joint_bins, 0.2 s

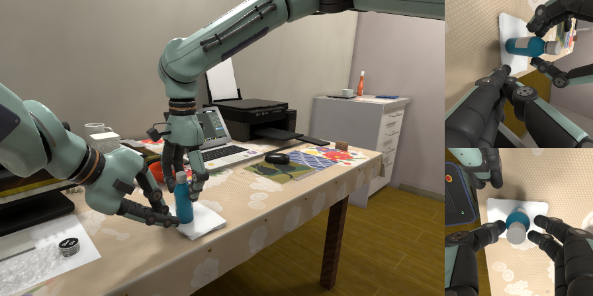R joints 7 68 31 79 139 -69 -99, 673 -77 88, 0 0 -100, 98 -21 0, 43, tips 0 -34 177, 15 35 179, -15 27 177. L joints 27 72 36 83 -23 49 69, 632 7 90, -10 -76 -64, -9 -64 76, 0, tips 0 -25 175, 15 -24 191, -15 -23 191. Torso joints 579. Camera 238 325 362, 60 -75 -29, -78 -63 1

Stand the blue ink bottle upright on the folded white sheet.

128 126 129 129 129 127 128 107 128 123 128 128 133 128 128 135 128 139 115 130 138 128 135 123 0 128 128 127 128 129 128 128 126 128 128
